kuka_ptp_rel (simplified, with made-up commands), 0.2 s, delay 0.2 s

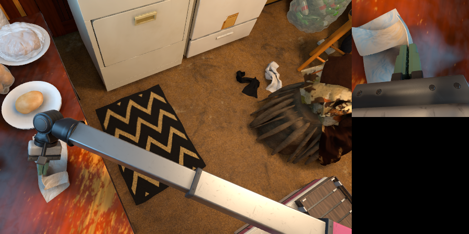R joints -129 91 389 388 49 -95 46, -997 921 819, -54 -53 -65, -83 23 50, 2. Camera -736 585 1641, 29 34 -90, 87 -48 10

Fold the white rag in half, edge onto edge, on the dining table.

PTP_REL {A1 0.00, A2 -0.10, A3 -7.3, A4 -7.3, A5 1.14, A6 1.84, A7 -0.73}
GRIP(0.0)
